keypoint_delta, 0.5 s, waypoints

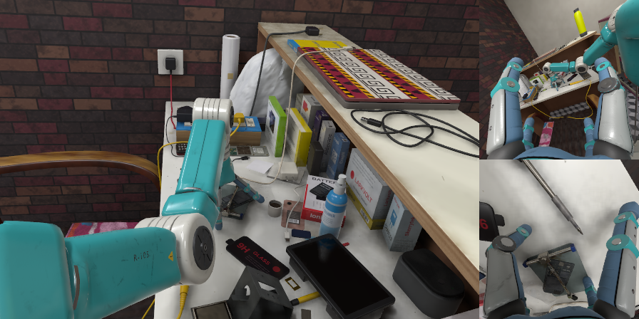R -15 512 663, 7 100 0, -10 0 99, 115, tips 0 -60 123, 96 0 108, 0 68 122, -96 0 109. L -565 202 393, 97 7 22, 23 -31 -92, 126, tips 0 73 123, 73 0 123, 0 -73 123, -73 0 123. Camera 528, 3 51 86, 100 -7 0

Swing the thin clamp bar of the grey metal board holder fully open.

R502501501495500511506502485t500503500i500500500m500487502r499500500 L500501500500500500500498501
